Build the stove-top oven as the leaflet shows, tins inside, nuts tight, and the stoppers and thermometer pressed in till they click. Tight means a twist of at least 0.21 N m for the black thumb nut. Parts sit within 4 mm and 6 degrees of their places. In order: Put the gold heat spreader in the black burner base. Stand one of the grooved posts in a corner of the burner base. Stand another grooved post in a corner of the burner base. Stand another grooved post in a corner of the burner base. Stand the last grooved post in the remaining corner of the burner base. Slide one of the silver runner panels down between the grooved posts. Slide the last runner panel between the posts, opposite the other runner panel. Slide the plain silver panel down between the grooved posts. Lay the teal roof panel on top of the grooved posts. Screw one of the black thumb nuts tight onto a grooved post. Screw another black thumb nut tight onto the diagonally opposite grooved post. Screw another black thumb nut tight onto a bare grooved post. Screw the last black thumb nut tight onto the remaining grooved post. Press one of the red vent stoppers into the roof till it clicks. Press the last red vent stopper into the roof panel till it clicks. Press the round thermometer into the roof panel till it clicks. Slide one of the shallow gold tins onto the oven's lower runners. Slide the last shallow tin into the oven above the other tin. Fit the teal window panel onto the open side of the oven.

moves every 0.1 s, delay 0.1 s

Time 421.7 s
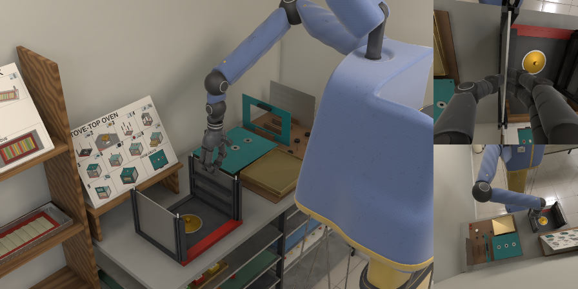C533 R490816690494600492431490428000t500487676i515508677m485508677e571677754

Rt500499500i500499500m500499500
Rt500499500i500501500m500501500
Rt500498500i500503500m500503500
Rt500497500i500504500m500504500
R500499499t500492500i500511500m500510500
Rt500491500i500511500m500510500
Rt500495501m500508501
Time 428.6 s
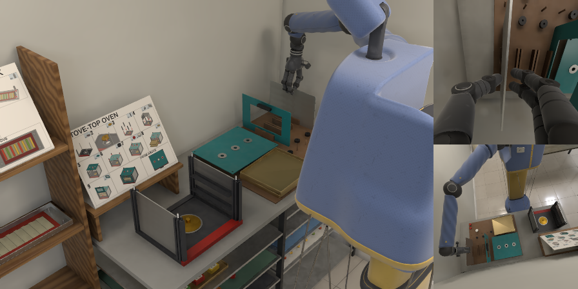C533 R588819865494600493431491428012t500482677i515518679m485517678e632695771

Rt500506500i500494500m500495500
Rt500506500i500494500m500495500
Rt500501500i500494500m500495500
Rt500507497i500495498m500495498
Rt500518490i500486493m500487493
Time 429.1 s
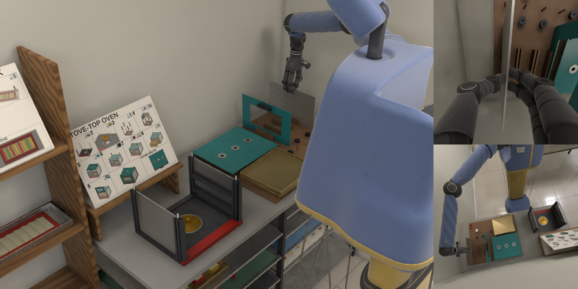C533 R588819865494600493431491428001t500488678i515512679m485512679e632695771

Rt500529483i500479489m500480489
Rt500531481i500477487m500478488
Rt500530482i500477488m500478489
hold
hold
R500487497
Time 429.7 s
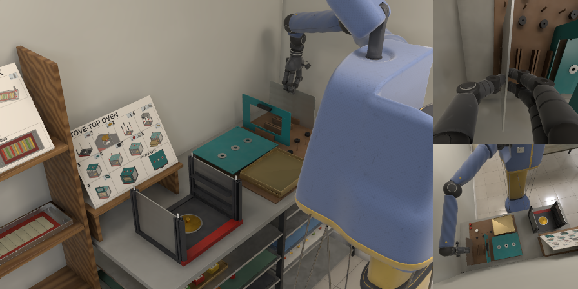C533 R588819865494600493431491428000t500490676i515510678m485510677e632695771

R500477497
R501469497
R502466496
R501457497
R500448496
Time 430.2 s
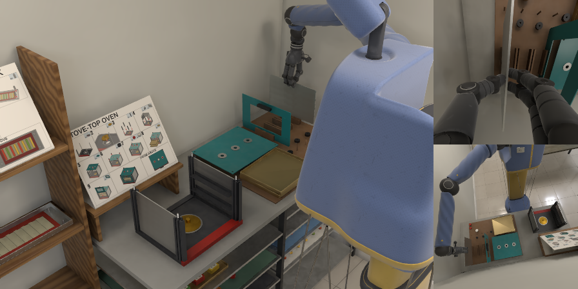C533 R588809865494600494431492428000t500490676i515510678m485510677e636688771

R499439496
R497433493499499500500e493469498
R489434483499496500500
R480440471499493500500
R469457458499491499500
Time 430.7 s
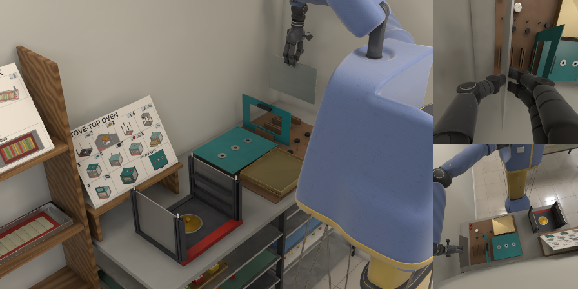C533 R586779863493600494433491426000t500490676i515510678m485510677e642671770

R461473450499489499500
R456486445499487500500e500489498
R455490444499486500500e495484497
R455493443499486500500e489482497
R454493443499486500500e484487498
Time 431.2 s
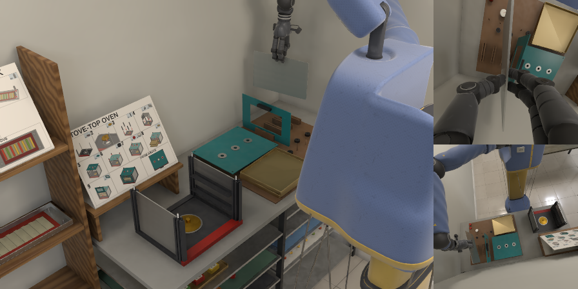C533 R567765839496600493449492414000t500490676i515510678m485510677e648659768

R455493442499486500500e482494500
R455493443499486500500e480495500
R455493444499486501500e477494500
R455494443498486501500e473494499
R455493443498486500500e470496499
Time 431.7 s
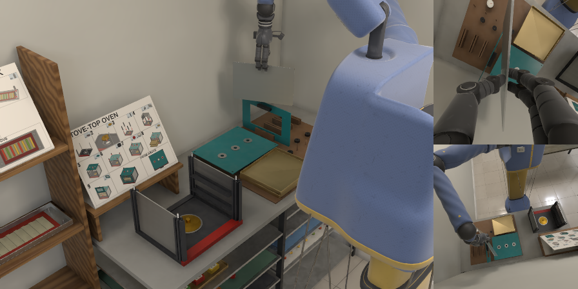C533 R544763811498600493471492404000t500490676i515510678m485510677e642653767

R454492443499486500500e467495498
R455493443499487500500e465493497
R456493444499487500500e464494496
R455492444499486501500e458483491
R456493444500486500500e456480488
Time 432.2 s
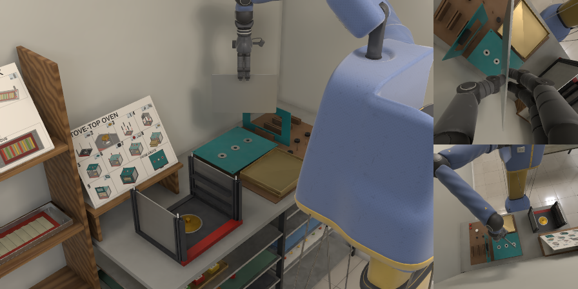C533 R521760782500600491495491400000t500490676i515510678m485510677e626648765

R456492444500487500500e455485488
R456493444499487500500e455493489
R456493445499486501500e455496488
R456493445499486501500e453495485
R457494445500487500500e452495482
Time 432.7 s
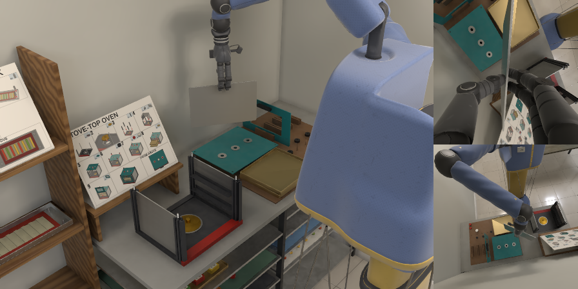C533 R499757753503600491520491402000t500490676i515510678m485510677e602640758

R456492444500487500500e450495480
R456493444500487500500e450497478
R456493444500487500500e450497475
R456493444500486500500e450498472
R456492444499486501500e450497469
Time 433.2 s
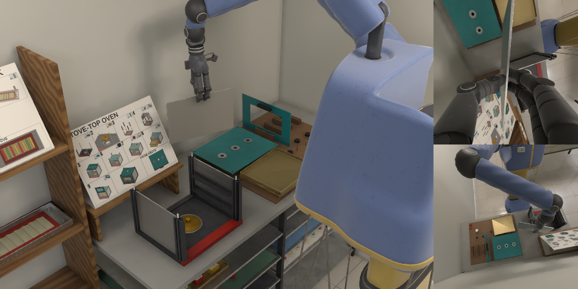C533 R476755725505600492542491410000t500490676i515510678m485510677e577636746

R456493445500487501500e451497467
R456493445500487501500e451499464
R456494444500487500500e450501460
R458499447500487500500e453503459
R467512457500489500500e461511468
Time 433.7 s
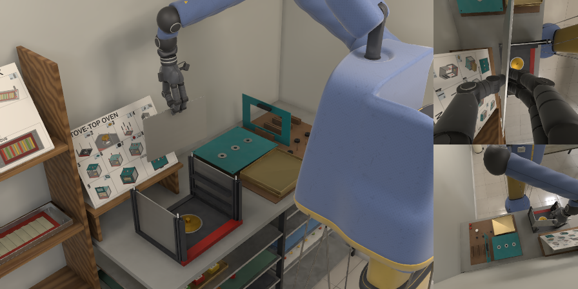C533 R453752696507600493563490423000t500490676i515510678m485510677e551634727

R477525470500493501500e470519480
R489528485500497501500
R497523495
R501512499
R502503499500500501500
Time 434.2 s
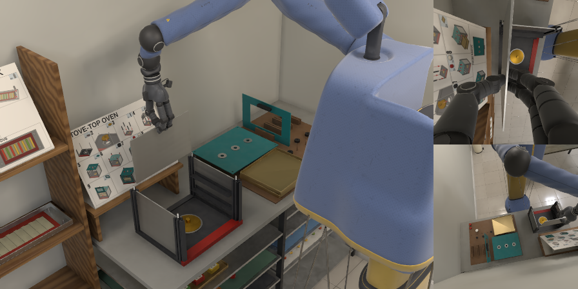C533 R442763683508600494572490431000t500490676i515510678m485510677e537640717

hold
hold
hold
hold
R500499499
